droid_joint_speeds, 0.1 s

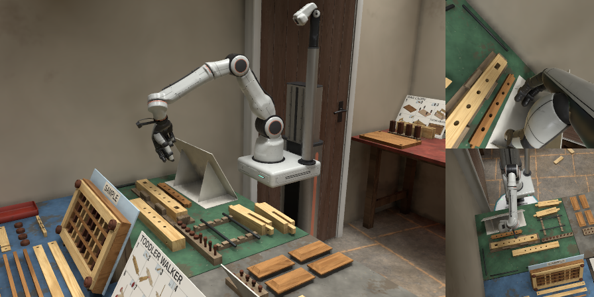R joints 10 25 93 -51 93 60, 553 -152 982, -26 30 -92, -14 -95 -27, 65, tips 21 23 177, 34 109 178, 9 110 178, -14 57 94, -30 55 84. Torso joints 523. Base. Camera 1351 1583 1595, -52 -81 -29, -84 54 0

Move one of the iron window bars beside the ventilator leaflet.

[0.09, -0.23, 0.17, 0.15, -0.29, -0.64, 0.52, 0.000, 0.000, 0.000, 0.000, 0.000, 0.000, 0.000, 0.000, 0.000, 0.000, 0.000, 0.000, 0.000, 0.000, 0.000, 0.000, 0.000, 0.000, 0.00]
